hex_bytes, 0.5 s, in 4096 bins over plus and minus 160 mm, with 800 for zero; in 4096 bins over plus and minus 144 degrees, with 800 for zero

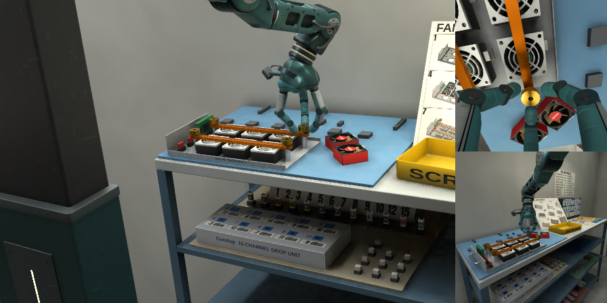R 127 493 1457, 4 100 3, 95 -5 31, 33, tips 0 -25 152, 21 12 153, -21 12 153. Base. Camera 1444, -4 35 94, 99 11 0

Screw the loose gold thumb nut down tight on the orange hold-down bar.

80480080581E80F4B1C77800800800800800800800800800800800800
